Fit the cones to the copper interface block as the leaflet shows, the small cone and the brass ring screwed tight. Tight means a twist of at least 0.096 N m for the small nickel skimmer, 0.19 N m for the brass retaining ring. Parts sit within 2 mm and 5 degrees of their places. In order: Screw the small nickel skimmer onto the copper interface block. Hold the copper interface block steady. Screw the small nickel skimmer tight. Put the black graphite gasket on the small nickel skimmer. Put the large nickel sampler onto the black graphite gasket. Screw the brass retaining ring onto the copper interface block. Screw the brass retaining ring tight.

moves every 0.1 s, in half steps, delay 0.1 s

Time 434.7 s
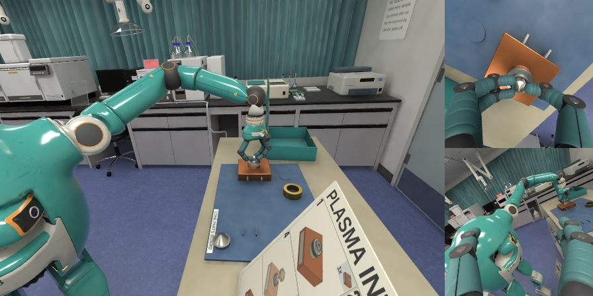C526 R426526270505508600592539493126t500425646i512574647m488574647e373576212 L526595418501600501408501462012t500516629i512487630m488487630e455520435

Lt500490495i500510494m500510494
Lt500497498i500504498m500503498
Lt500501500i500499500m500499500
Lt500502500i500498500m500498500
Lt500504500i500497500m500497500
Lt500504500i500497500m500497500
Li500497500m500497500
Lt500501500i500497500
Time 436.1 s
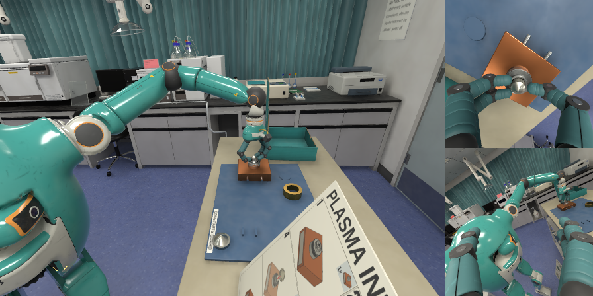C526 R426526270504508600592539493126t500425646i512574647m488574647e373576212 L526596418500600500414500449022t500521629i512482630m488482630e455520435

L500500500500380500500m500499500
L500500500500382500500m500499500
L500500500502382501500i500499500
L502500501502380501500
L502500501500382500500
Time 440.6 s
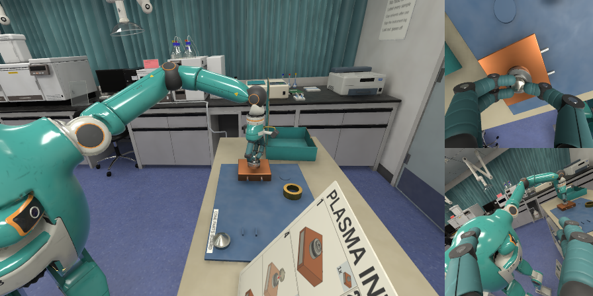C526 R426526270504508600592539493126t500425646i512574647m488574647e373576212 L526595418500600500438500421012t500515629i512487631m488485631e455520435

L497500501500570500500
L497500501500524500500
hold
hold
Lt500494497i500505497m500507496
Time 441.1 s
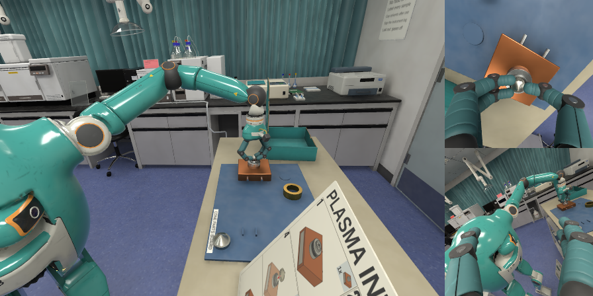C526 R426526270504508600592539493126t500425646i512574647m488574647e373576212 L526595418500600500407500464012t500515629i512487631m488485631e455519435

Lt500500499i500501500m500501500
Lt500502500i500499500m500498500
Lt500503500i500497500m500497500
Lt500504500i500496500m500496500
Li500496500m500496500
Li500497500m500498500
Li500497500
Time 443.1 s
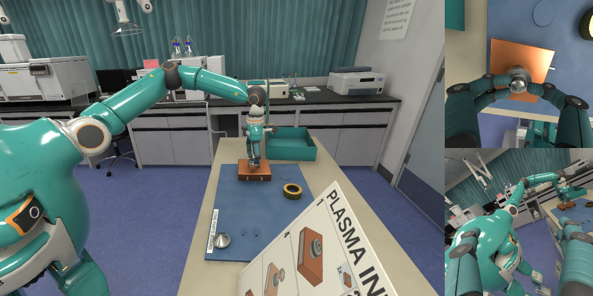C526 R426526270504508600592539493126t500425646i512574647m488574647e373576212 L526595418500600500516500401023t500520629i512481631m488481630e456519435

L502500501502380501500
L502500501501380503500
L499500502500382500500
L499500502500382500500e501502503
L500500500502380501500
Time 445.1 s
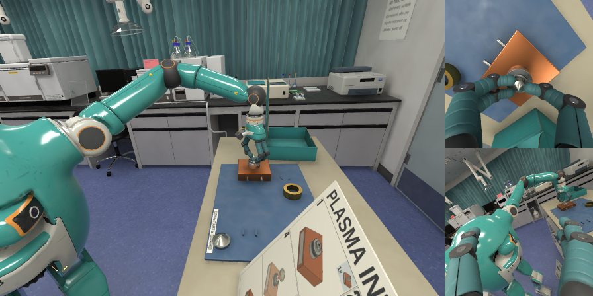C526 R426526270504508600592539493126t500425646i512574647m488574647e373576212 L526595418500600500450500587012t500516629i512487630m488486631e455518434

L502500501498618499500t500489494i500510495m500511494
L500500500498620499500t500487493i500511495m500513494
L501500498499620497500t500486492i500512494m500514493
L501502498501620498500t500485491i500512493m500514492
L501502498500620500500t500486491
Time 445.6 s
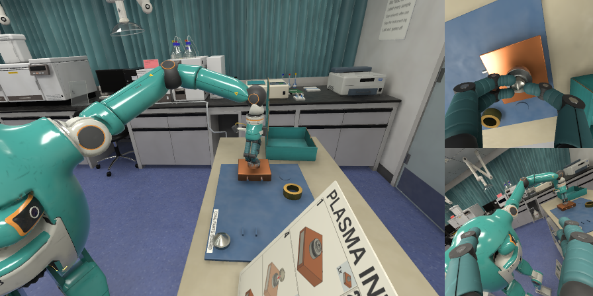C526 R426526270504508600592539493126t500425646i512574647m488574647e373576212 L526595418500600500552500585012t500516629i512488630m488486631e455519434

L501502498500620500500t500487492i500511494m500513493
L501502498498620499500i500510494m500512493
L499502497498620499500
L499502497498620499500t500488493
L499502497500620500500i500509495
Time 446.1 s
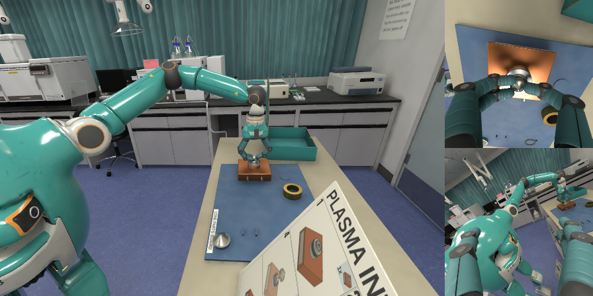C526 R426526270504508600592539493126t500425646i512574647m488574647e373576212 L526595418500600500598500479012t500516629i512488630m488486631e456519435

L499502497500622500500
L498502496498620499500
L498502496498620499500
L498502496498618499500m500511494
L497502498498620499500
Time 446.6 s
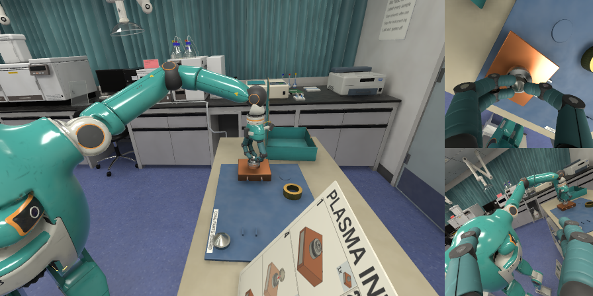C526 R426526270504508600592539493126t500425646i512574647m488574647e373576212 L526595418500600500534500406012t500516629i512488630m488486631e456520435

L497502498498620499500
L497502498500618500500
L496502500500620500500
L496502500498622499500
L497502501498594499500
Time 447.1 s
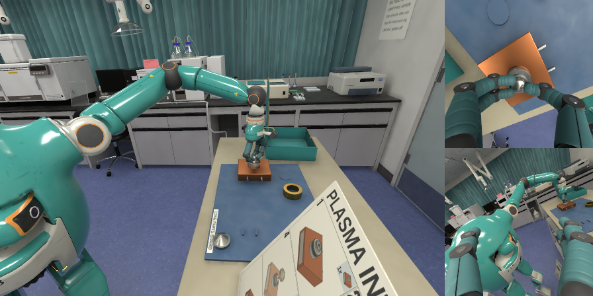C526 R426526270504508600592539493126t500425646i512574647m488574647e373576212 L526595418500600501430501429012t500515629i512487630m488486631e455520435

L497502501499546502500
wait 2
Lt500492495i500507496m500509495
Lt500497499i500503499m500503499
Lt500501500i500499500m500499500
Lt500502500i500498500m500498500
Lt500504500i500496500m500496500
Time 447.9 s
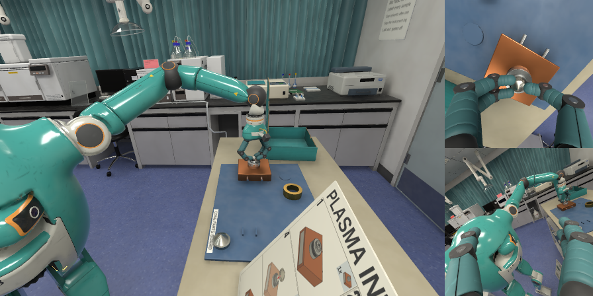C526 R426526270504508600592539493126t500425646i512574647m488574647e373576212 L526595418500600500407500464012t500516629i512487631m488485631e455520435

Lt500505500i500496500m500496500
L500500500t500503500i500496500m500496500
Lm500498500
Li500498500
hold
hold
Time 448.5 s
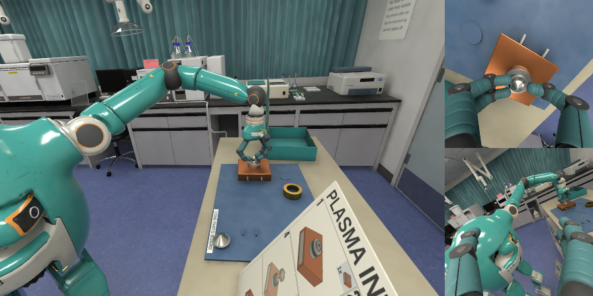C526 R426526270504508600592539493126t500425646i512574647m488574647e373576212 L526595418500600500407500464022t500520629i512481631m488481631e455520435

Lm500500499
L500500500500492500500
L500500500500454500500
L500498500500414500500
L500498500502396501500
L501500498502390501500
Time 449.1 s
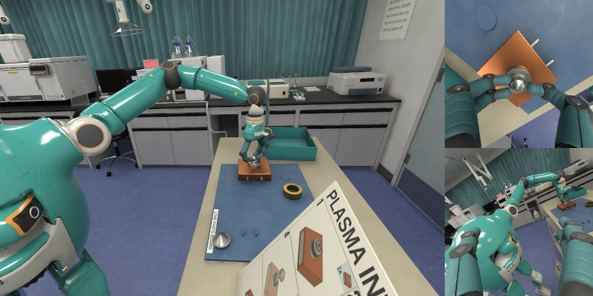C526 R426526270504508600592539493126t500425646i512574647m488574647e373576212 L526595418500600500431500428022t500520629i512481631m488481630e455519435

L503502499502390501500
L502500501502390501500
L500500500500390500500
L500500500500390500500
L502500501502392501500
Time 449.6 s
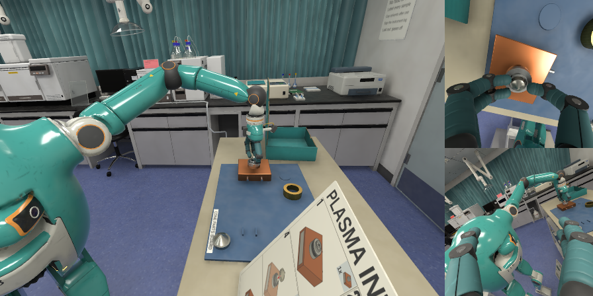C526 R426526270504508600592539493126t500425646i512574647m488574647e373576212 L526595418500600500526500403022t500520629i512481631m488481630e456519435

L502500501502390501500
L500500500502390501500
L500500500500390500500e500504504
L502500501500390500500
L500500500502390501500
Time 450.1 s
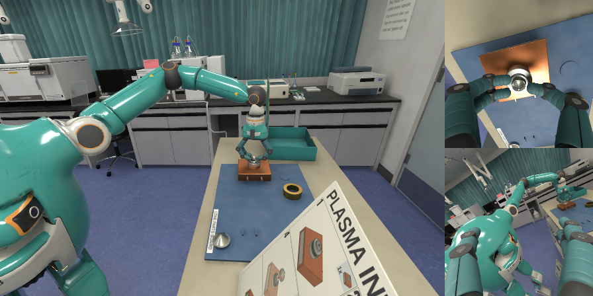C526 R426526270505508600592539493126t500425646i512574647m488574647e373576212 L526595418500600500596500473022t500520629i512481631m488481630e456519435

L499502502501390503500
L499500502500390500500
L499498502502390501500
L500500500502390501500
L500502500500390500500
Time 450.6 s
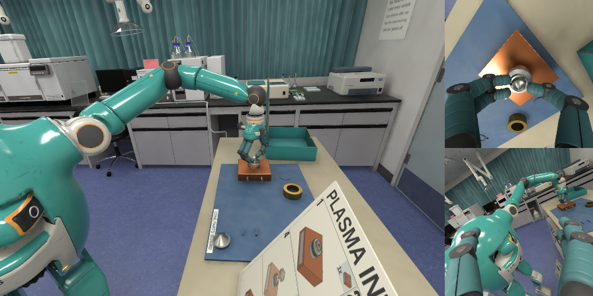C526 R426526270504508600592539493126t500425646i512574647m488574647e373576212 L526595418500600500573500568022t500520629i512481631m488481630e456519435

L499500502500390500500
L499500502502392501500
L500500500502390501500t500496500i500504500m500504500
L498500499500390500500t500495500i500505500m500505500
L498500499500396500500i500505500
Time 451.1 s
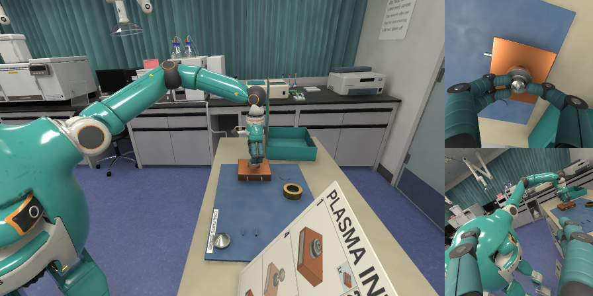C526 R426526270504508600592539493126t500425646i512574647m488574647e373576212 L526595418500600501479499598019t500519629i512482631m488482630e456519434

L498500499499436502500t500497500i500505500m500505500
L500500500t500502500i500505500m500505500
L500500500500498500500i500505500m500499500
L500502500500508500500t500498499i500502499m500502499
L499502502500546500500t500491495i500506496m500506496
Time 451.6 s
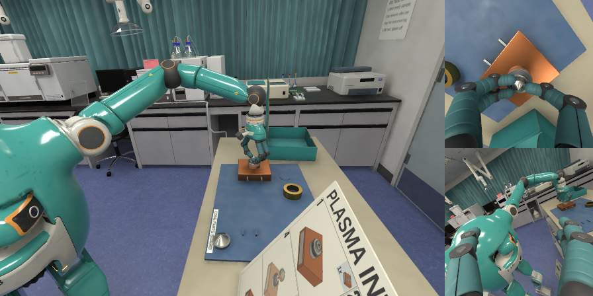C526 R426526270505508600592539493126t500425646i512574647m488574647e372576212 L526595418500600500444500583014t500518629i512488631m488486631e455518434

L501500503500588500500t500485492i500511493m500512494
L502500501499610497500t500489494i500510494m500511495
L502500501499614497500t500489494m500511494
L503500499500614500500t500488493i500512493m500513493
L503500499500614500500t500486492i500513492m500514492
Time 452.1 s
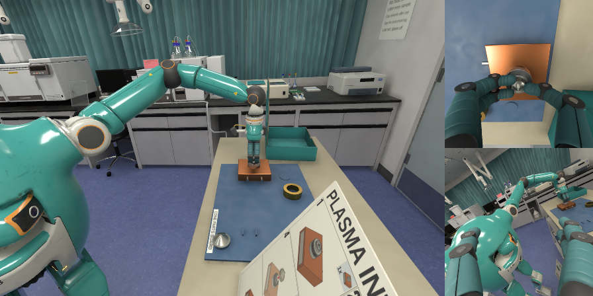C526 R426526270504508600592539493126t500425646i512574647m488574647e373576212 L526595418500600500527500596012t500516629i512488631m488486631e455518434

L503500499498612499500
L501500498498612499500t500485491i500514491m500515491
L502502497498614499500
L500502496500614500500
L500500496499614497500
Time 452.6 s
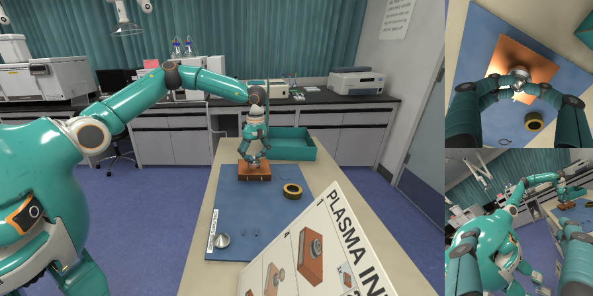C526 R426526270504508600592539493126t500425646i512574647m488574647e373576212 L526595418500600500597500524011t500515629i512488631m488486631e456519435

L500500496498614499500
L500500496500612500500
L498502496498612499500
L498502496498614499500
L498500496500616500500
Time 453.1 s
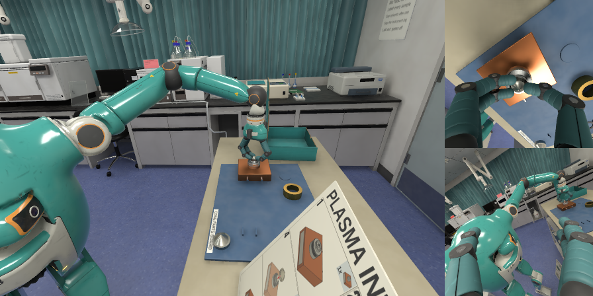C526 R426526270504508600592539493126t500425646i512574647m488574647e373576212 L527595418500600500569500427011t500515629i512488631m488486631e456520435

L498500496500614500500
L497502498498612499500
L497500498498614499500
L496500500498614499500
L496502500498614499500
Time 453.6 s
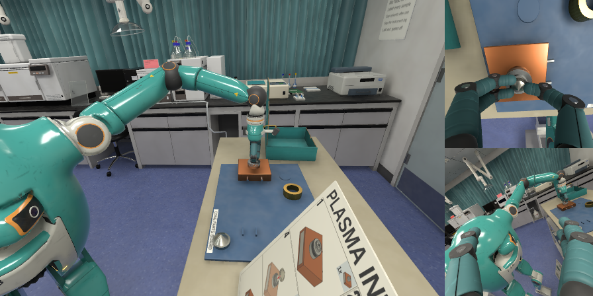C526 R426526270505508600592539493126t500425646i512574647m488574647e372576212 L526595418500600500470500405011t500515629i512488631m488486631e456520435

L496502500500616500500
L497502501500616500500
L500502500498608499500t500486492i500518490
L502502497498568499500
L500502496500526500500i500520488m500509493
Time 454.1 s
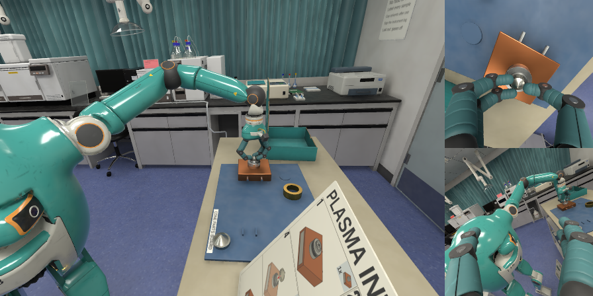C526 R426526270504508600592539493126t500425646i512574647m488574647e373576212 L526595419500600500404500473010t500515628i512484632m488491630e455519435

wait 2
Lt500492497i500511495m500504498
Lt500500499i500501500m500501500
Lt500502500i500499500m500498500
Lt500503500i500497500m500497500
Lt500504500i500495500m500495500
Lt500504501i500495500m500490501
Li500496499m500488502
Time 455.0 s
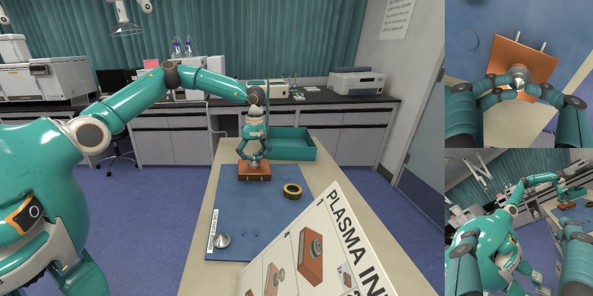C526 R426526270504508600592539493126t500425646i512574647m488574647e373576212 L525595419500600500402500478015t500518628i512481632m488490629e455519435

Li500498499m500488502
Li500501499m500494502
L500500500m500500501
Lm500502500
L500498500
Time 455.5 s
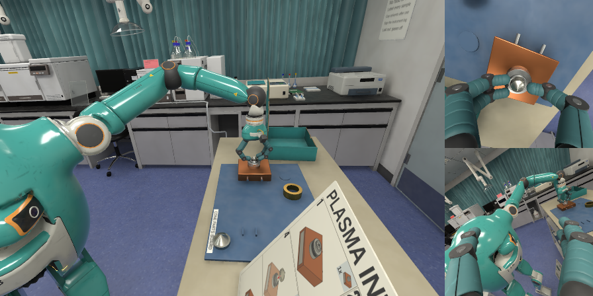C526 R426526270505508600592539493126t500425646i512574647m488574647e372576212 L526595418500600500402500478024t500520629i512480631m488479631e455519435

L501486498500496500500t500509501i500492500m500492500
L502466494500490500500t500513501i500488500m500488500
L507462471500472500500
L515474436500444500500
L524492406502426501500e547574489
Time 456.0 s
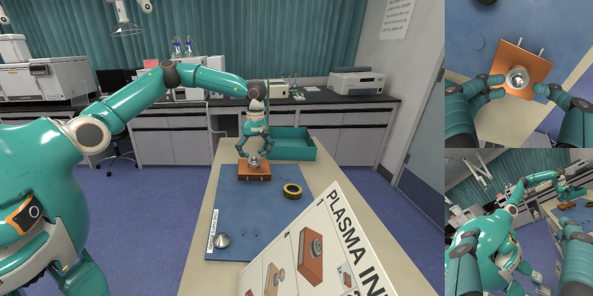C526 R426526270504508600592539493126t500425646i512574647m488574647e372576212 L527589413500600500407500463045t500532630i512470631m488470631e457522435

L527504389502418501500e558588475
L529508379500414500500e568590456
L528512381500414500500
L526518384500418500500
L527520382500420500500
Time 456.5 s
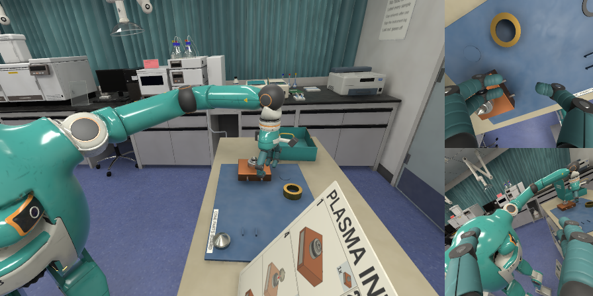C526 R426526270504508600592539493126t500425646i512574647m488574647e373576212 L533590386500600500452500412048t500534630i512468631m488468631e470540426

L527522382502418501500
L526524384502418501500
L525526386500418500500
L526526391501418498500
L522524412501428498500
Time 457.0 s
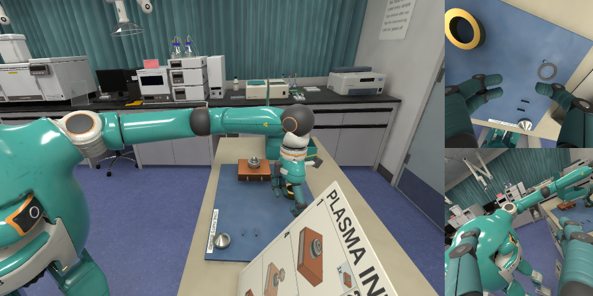C526 R426526270504508600592539493126t500425646i512574647m488574647e373576212 L540596354499600500527500404048t500534630i512468631m488468631e484552400

L515522439498444499500
L508514469498466499500
L502506489500484500500
hold
hold
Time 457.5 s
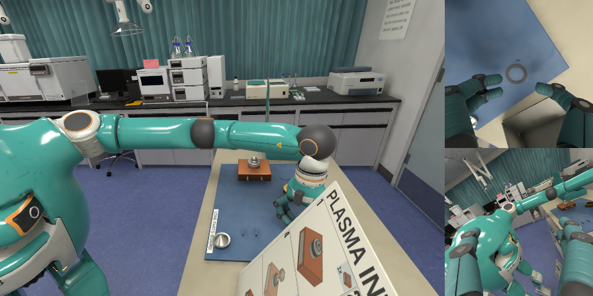C526 R426526270504508600592539493126t500425646i512574647m488574647e373576212 L544601340499600500565500424048t500534630i512468631m488468631e486555386

L498522503
L494542506
L495544504
L499532502
L500524500
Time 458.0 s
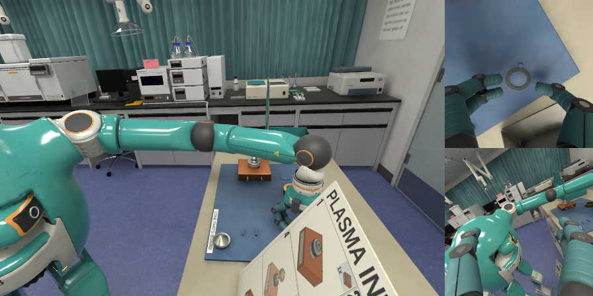C526 R426526270505508600592539493126t500425646i512574647m488574647e373576212 L543608341500600500565501424048t500534630i512468631m488468631e486558387

L500518500t500496500i500504500m500504500
L500510500t500495500
Li500505500m500505500
Lt500495500i500505500m500505500
Lt500495500i500505500m500505500
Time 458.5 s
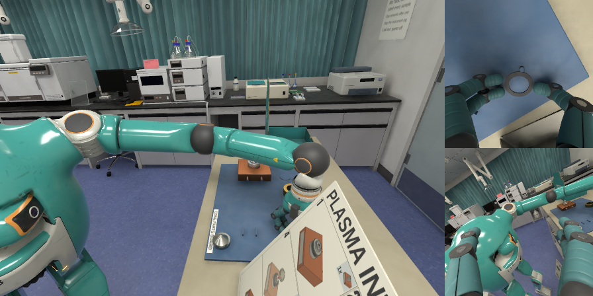C526 R426526270504508600592539493126t500425646i512574647m488574647e373576212 L543611341500600500565501424042t500530630i512470631m488472631e485559387

L501504498i500505500m500505500
Lt500501499i500505500m500501499
Lt500500498i500501499m500502499
Lt500497498i500503499m500503499
Li500502499
hold
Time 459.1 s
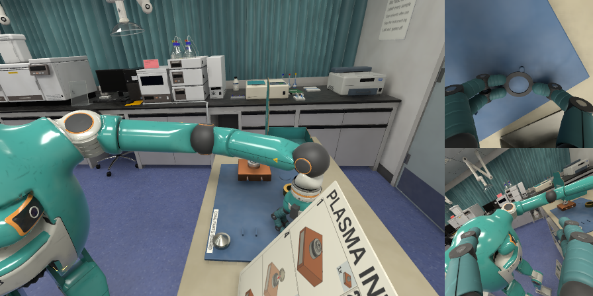C526 R426526270504508600592539493126t500425646i512574647m488574647e373576212 L543611341500600500565501424038t500529629i512474630m488474631e485560387

hold
L501496498
L500488500
L497476512498504499500
L493466529500510500500
L487462558500516500500
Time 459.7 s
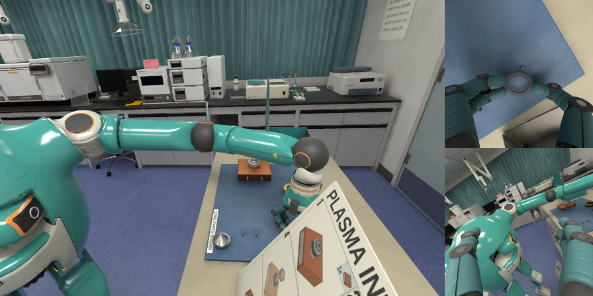C526 R426526270504508600592539493126t500425646i512574647m488574647e373576212 L543608342500600500564500423038t500528630i512474630m488474631e485558389

L483462584500518500500
L479464600500520500500
L476464605500522500500
L476466605500522500500
L478468607499520502500
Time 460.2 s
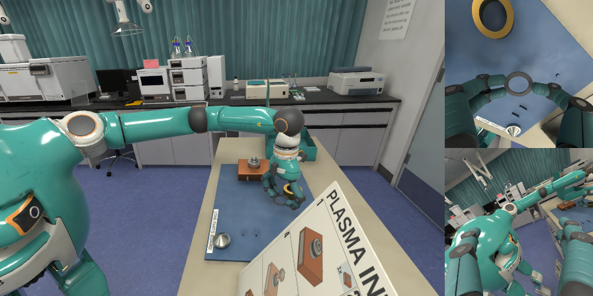C526 R426526270505508600592539493126t500425646i512574647m488574647e373576212 L537597367501600500548500412038t500528630i512474630m488474631e480551410

L477470608501520503500
L476470610502520501500
L475472607500522500500
L476474605499522502500
L477480604499520502500
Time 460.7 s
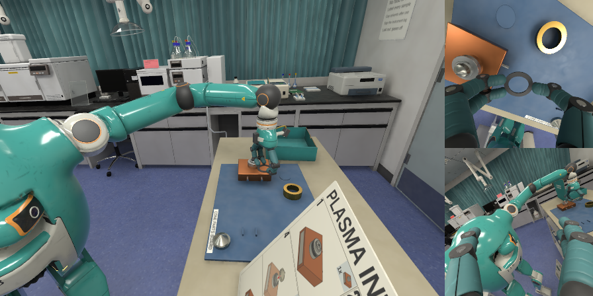C526 R426526270505508600592539493126t500425646i512574647m488574647e373576212 L531590396500600500530500405038t500528630i512474630m488474631e466536430

L479486600500520500500
L483496579500518500500
L488504556500514500500
L493508529500508500500
hold
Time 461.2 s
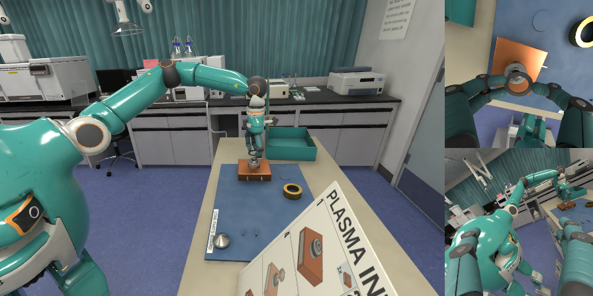C526 R426526270505508600592539493126t500425646i512574647m488574647e373576212 L526588417500600500514500401038t500528630i512474630m488474631e455518434

hold
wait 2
Lm500504498
hold
L501502498
hold
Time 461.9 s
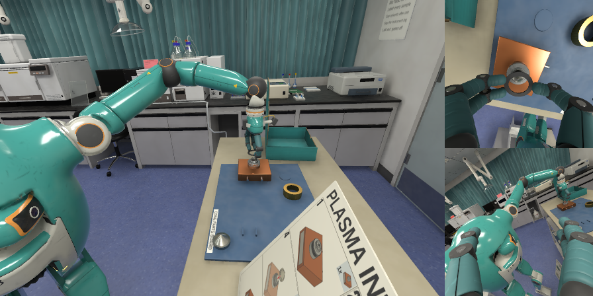C526 R426526270504508600592539493126t500425646i512574647m488574647e373576212 L526588418500600500514500401038t500528630i512474630m488474631e454517434

L500500500
hold
L500502500
L500522500
L501540503
L501536503
L500524500
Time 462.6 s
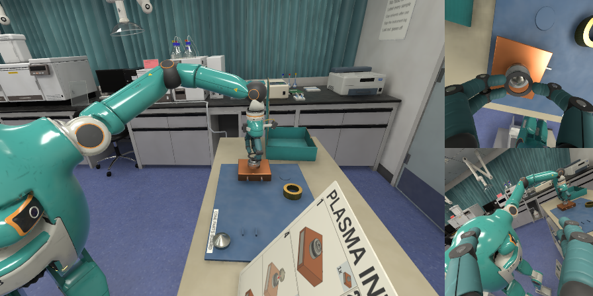C526 R426526270504508600592539493126t500425646i512574647m488574647e373576212 L526592418500600500514500401038t500528630i512474630m488474631e455519435

L500518500
L500514500
L500508500
Lt500497499m500503499
Lt500499500i500501500m500501500
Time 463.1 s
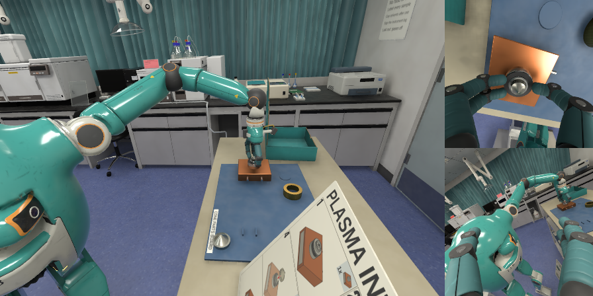C526 R426526270504508600592539493126t500425646i512574647m488574647e373576212 L526597418500600500514500401037t500528630i512474630m488474630e456521435

Lt500501500i500499500m500499501
Lt500503500i500498500m500497501
Lt500504500i500496500m500495500
Lt500504500i500496500
Lm500495501
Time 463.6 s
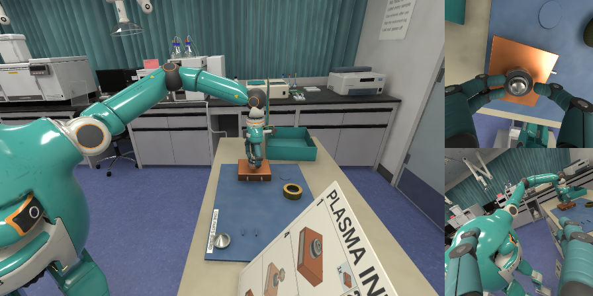C526 R426526270504508600592539493126t500425646i512574647m488574647e373576212 L526597418500600500514500401042t500531630i512472630m488472630e456521435

Li500498500m500498500
Li500498500
hold
L500498500
hold
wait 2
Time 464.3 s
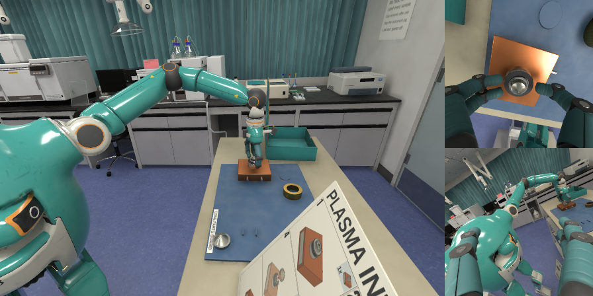C526 R426526270504508600592539493126t500425646i512574647m488574647e373576212 L526597418500600500514500401047t500533630i512469630m488469630e456520435

L501472498t500501502i500498503m500498503
L498444492
L484434462i500498502m500498502
L470442424502502501500
L460464399
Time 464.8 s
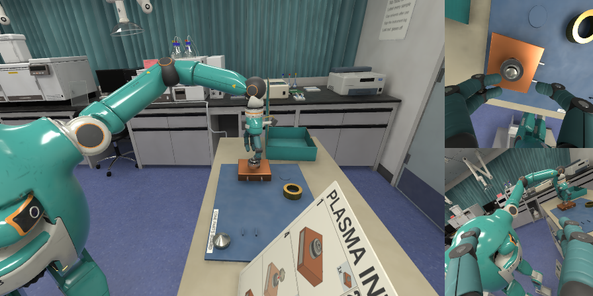C526 R426526270504508600592539493126t500425646i512574647m488574647e373576212 L524586412500600500514500401051t500534632i512467633m488467633e454516434

L456490387
L454508386
L453518383
L453522383
L456526387e560606476
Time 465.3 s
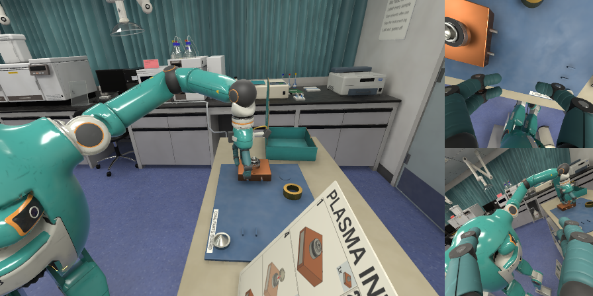C526 R426526270504508600592539493126t500425646i512574647m488574647e373576212 L511586378500600501513501401051t500534632i512466633m488466633e461529434

L457530388
L456534387
L456538390
L459536396
L467534418
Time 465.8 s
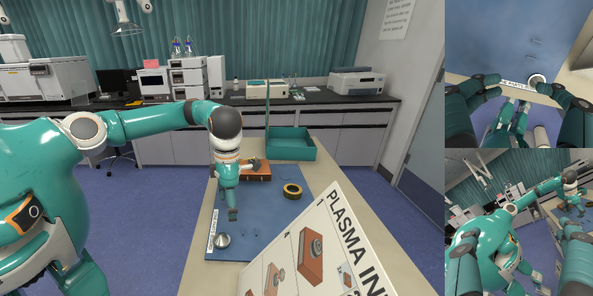C526 R426526270504508600592539493126t500425646i512574647m488574647e372576212 L500594350500600501513501401051t500534632i512466633m488466633e474548422

L477528443
L489518469
L496506491
L500500500
hold
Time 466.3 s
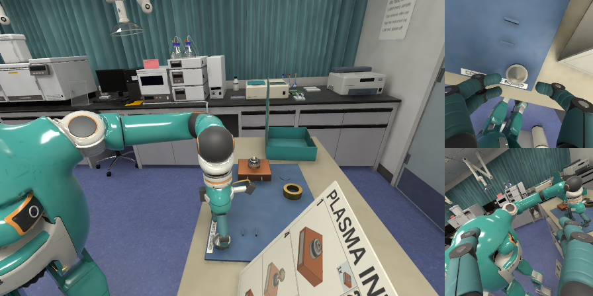C526 R426526270504508600592539493126t500425646i512574647m488574647e372576212 L496599340500600501513500401051t500534632i512466633m488466633e479557411

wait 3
L501500503
hold
L500500500
hold
hold
L497508501500522500500
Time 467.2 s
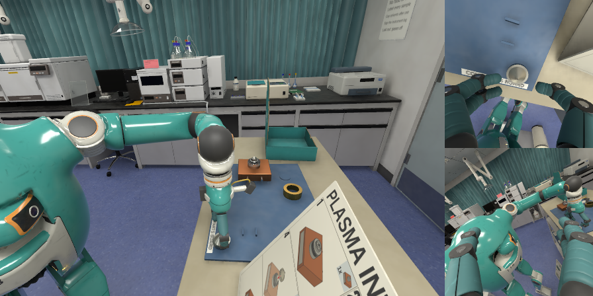C526 R426526270504508600592539493126t500425646i512574647m488574647e372576212 L496599340500600500513500401051t500534632i512466633m488466633e479557411

L497520501500540500500
L497534501500536500500
L499544502500524500500
L499540502499512502500
L500530500
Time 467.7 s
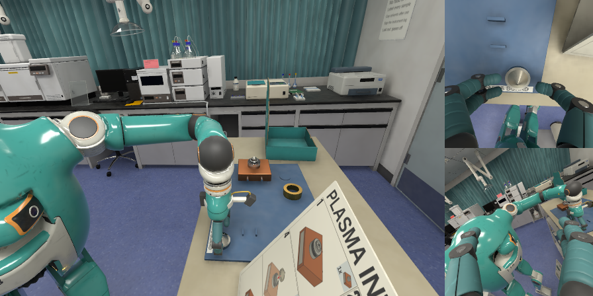C526 R426526270505508600592539493126t500425646i512574647m488574647e372576212 L496606340500600501489501401051t500534632i512466633m488466633e478559412

L500522500498500499500
L500516500t500496498i500504498m500504498
Lt500495498i500505498m500505498
Li500505499m500505499
hold
